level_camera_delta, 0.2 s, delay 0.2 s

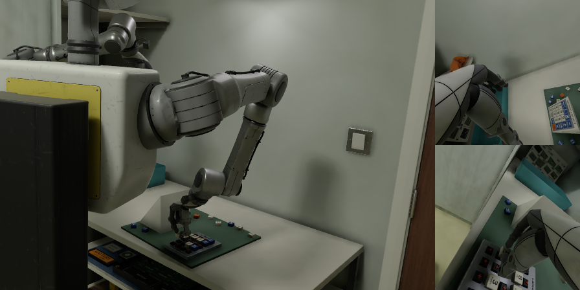R -87 566 1253, 0 100 0, -67 0 74, 4, tips 17 36 122, 19 66 124, 7 48 70, -11 45 62. L -254 128 1415, 0 100 0, -32 0 -95, 104, tips 9 10 133, 25 -112 135, 6 -113 135, -11 -113 131. Base. Camera 621, 1 20 98, 100 -7 0

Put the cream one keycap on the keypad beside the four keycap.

R497512500500501500496t500505498i500496498m500499500r500500500 L500500500500500500500 B500500500
